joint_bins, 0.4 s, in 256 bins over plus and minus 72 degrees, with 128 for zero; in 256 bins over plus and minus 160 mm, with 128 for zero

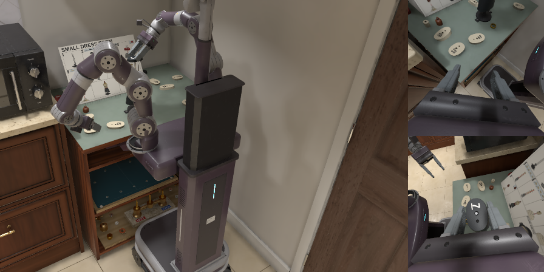R joints -3 25 -7 92 -131 -74 -102, 475 -2 1100, 1 72 -69, 100 0 0, 49. L joints 70 4 24 120 -141 -68 -152, 252 332 939, 42 -58 -70, -82 -58 -1, 69. Torso joints 600. Base. Camera -1082 803 1884, 63 -52 -58, -59 -80 7

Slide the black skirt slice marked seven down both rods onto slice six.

128 128 132 133 130 134 121 107 128 128 128 128 128 128 128 188 128 128 128 128
